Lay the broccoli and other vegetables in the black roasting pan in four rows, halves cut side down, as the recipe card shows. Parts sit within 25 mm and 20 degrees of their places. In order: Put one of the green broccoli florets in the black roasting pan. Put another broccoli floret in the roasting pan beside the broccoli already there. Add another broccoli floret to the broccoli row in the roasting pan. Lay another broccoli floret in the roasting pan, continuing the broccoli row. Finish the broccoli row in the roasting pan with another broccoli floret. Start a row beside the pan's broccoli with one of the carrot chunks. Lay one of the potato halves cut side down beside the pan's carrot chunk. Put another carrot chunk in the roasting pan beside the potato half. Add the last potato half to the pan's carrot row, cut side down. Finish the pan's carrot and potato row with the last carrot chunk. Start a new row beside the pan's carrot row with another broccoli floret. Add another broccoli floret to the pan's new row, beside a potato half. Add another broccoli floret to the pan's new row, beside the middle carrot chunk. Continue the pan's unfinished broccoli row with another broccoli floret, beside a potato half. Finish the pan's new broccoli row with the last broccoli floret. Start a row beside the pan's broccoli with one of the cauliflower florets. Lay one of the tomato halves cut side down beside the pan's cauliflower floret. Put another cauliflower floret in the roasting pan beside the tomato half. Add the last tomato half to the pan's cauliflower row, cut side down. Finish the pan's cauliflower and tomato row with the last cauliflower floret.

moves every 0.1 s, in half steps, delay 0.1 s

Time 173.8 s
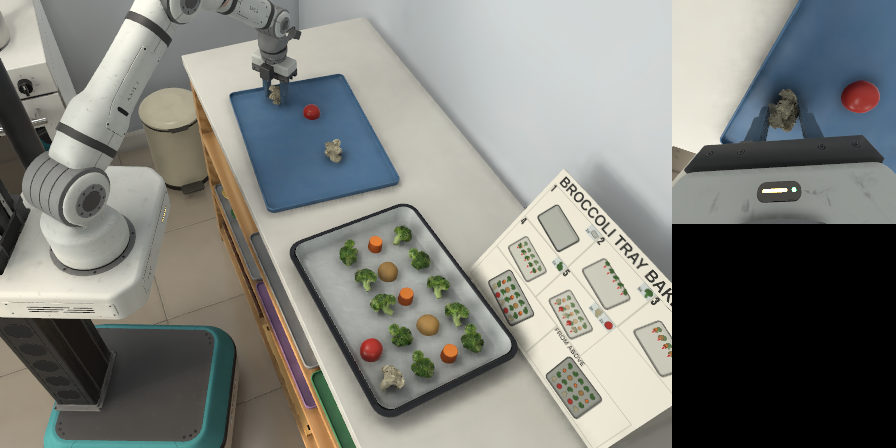C551 R468754561500600500587500450041e430641495

R499472498
R501444493
R505422481
R515424451
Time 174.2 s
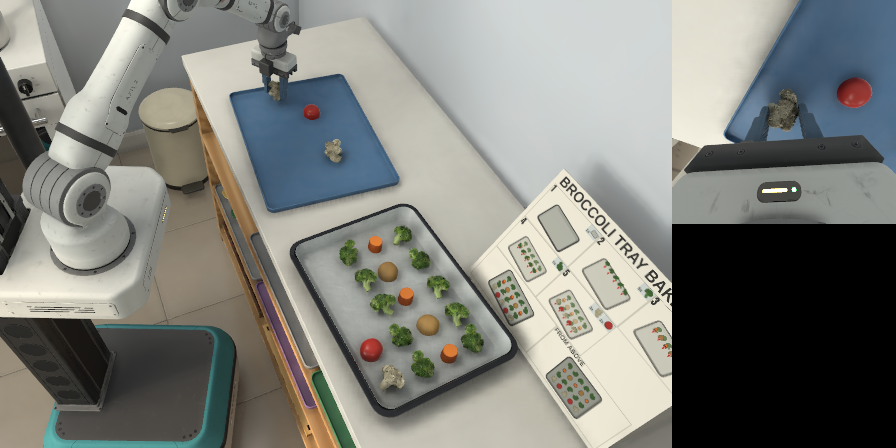C551 R468748560500600500587500450040e429637493

R524442421
R530466404501502502500
R532482398
R533492396500502500500
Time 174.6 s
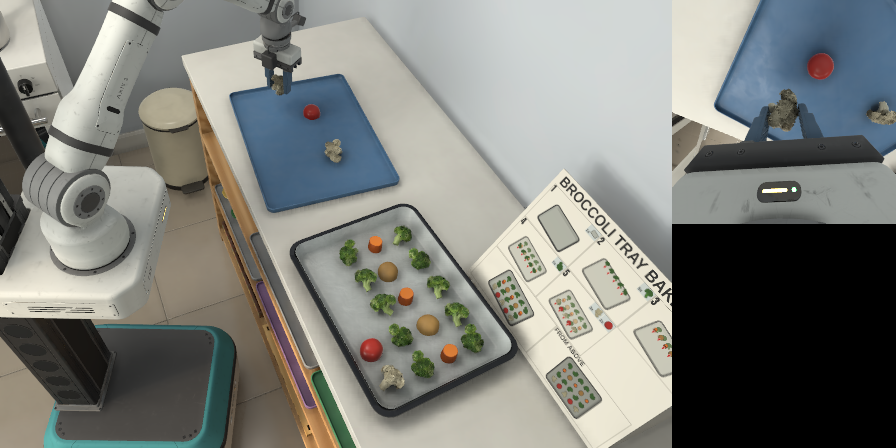C551 R472736545500600500587500450040e428625482

R533496394497504499500
R533500394
R533500394
R533500394500502500500
